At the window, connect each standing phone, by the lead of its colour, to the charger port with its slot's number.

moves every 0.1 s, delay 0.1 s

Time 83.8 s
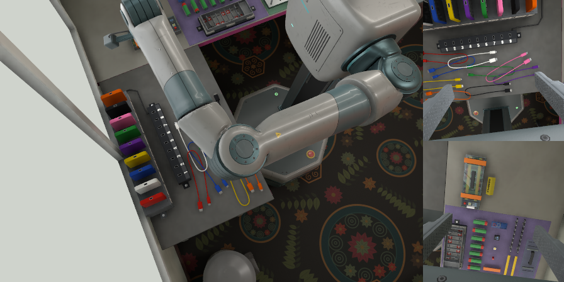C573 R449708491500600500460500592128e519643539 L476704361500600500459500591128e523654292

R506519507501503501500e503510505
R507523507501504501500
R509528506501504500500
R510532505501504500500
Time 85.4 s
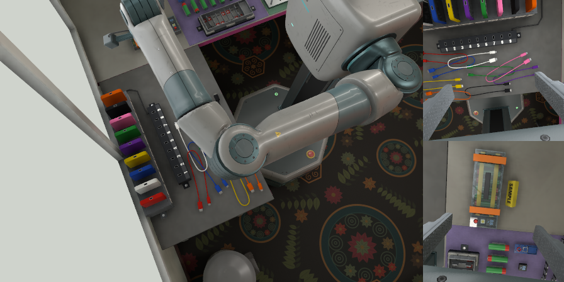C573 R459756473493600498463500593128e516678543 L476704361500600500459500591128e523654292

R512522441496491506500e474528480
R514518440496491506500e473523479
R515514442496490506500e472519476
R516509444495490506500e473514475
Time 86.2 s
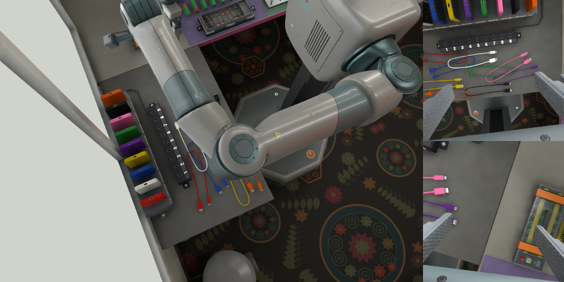C573 R467766435481597486444501583128e498692529 L476704361500600500459500591128e523654292

R516497464496491505500e480498478
R515497469497492504500e482497482
R514496473497493504500e484497482
R512497478498494503500e487499486
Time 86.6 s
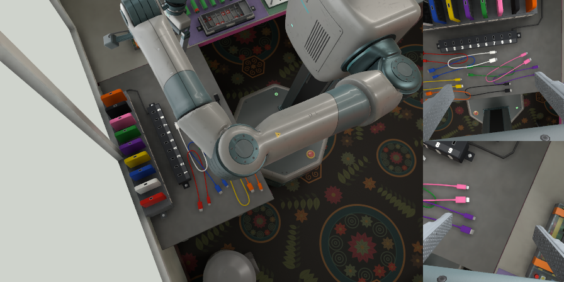C573 R472766422477595480436500576128e489692520 L476704361500600500459500591128e523654292

R510497483498495503500e490497489
R508497488e492497490
R506497492499498501500
R504498495
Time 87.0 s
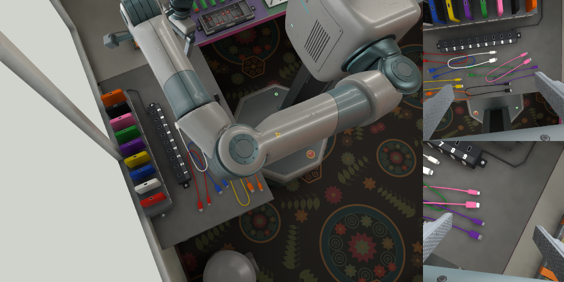C573 R474765418475594477432500574128e486691517 L476704361500600500459500591128e523654292

R503499497500499500500
hold
hold
hold
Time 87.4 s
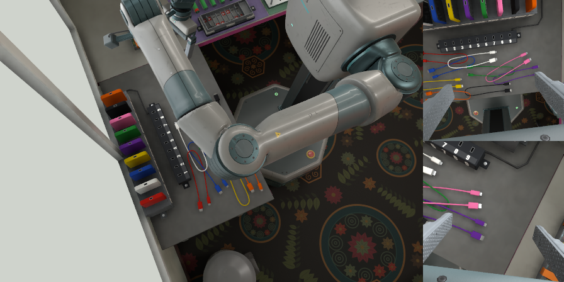C573 R474765417475594477432500573128e486691517 L476704361500600500459500591128e523654292

hold
hold
R502498500
R502498499
hold
R502498499
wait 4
L502499500
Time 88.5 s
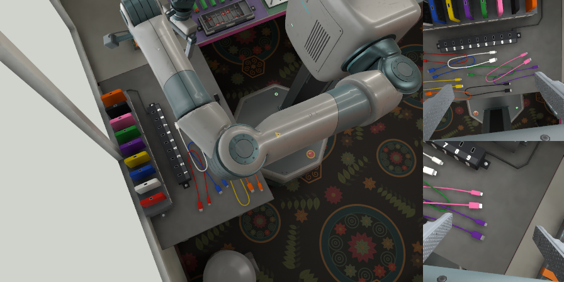C573 R475765417475594477432500573128e486691516 L476704361500600500459500591128e523654292

L503500501501499500500
L504500504503497499500
L505501506505495499500e501502497
L506501509506493498500e502501496
L508501512508492498500e502500496
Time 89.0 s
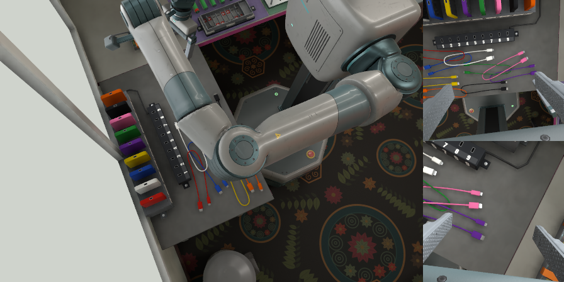C573 R475765417475594477432500573128e486691516 L477704363502600504455497589128e523655291

L510501515509490497500e503503494
L511501517511488496500e503505493
L512500519513485494500e504505491
L514499522514483493500e505504490
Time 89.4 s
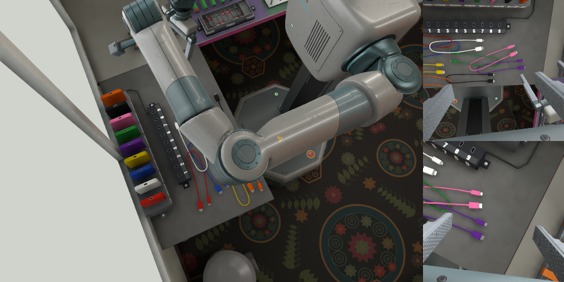C573 R475765417475594477432500573128e486691516 L480705369505599516443489582128e524655289

L515497524516481491500e505504490
L516494527517480489500e506507488
L516491528518478487500e506507488
L517488529519476485500e507509486
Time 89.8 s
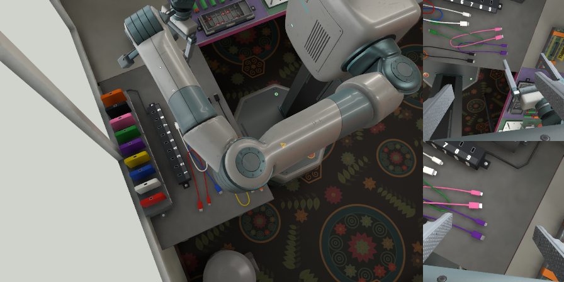C573 R475765417475594477432500573128e486691516 L485703377510593535425484564128e526656285

L517485530519473482500e508507486
L516480529520472479500e509507485
L515476529521470476500e510507484
L512471528522469473500e511508483
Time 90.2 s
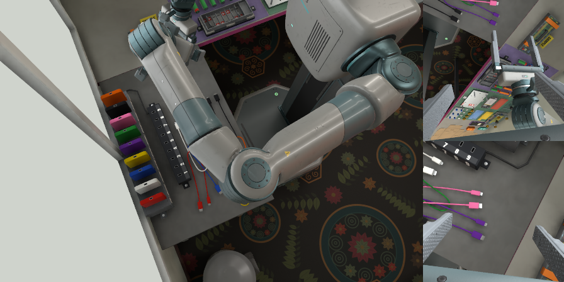C573 R475765417475594477432500573128e486691517 L489699386515582556408491538128e528657281

L509467526522468470500e511509483
L505463523522468466500e511512483
L501460520523467462500e512510483
L497458515523467459500
